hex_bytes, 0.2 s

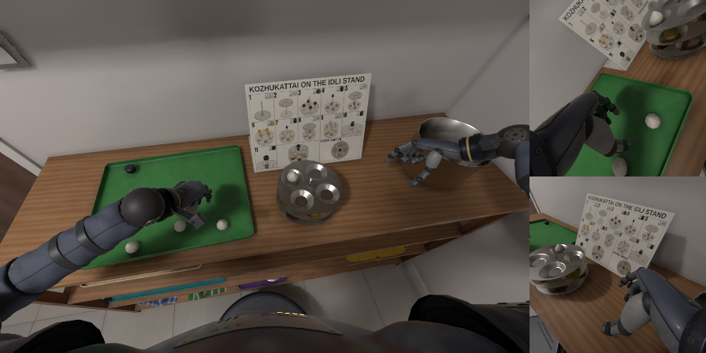R 393 489 365, -45 87 -22, -44 0 90, 52, tips 15 1 124, 15 92 126, 6 44 74, -9 40 66, -21 39 60. L -181 558 277, 0 100 0, -34 0 -94, 32, tips 15 -15 124, 15 -79 125, 6 -44 74, -10 -40 66, -22 -39 59. Base. Head -3 55. Camera 641, 0 82 57, 100 0 0

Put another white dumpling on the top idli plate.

800800800800800800756800800800800800800800800800800800800800800800688926894800800800ABE800800800800800800800800800800800800800800800800800800800800
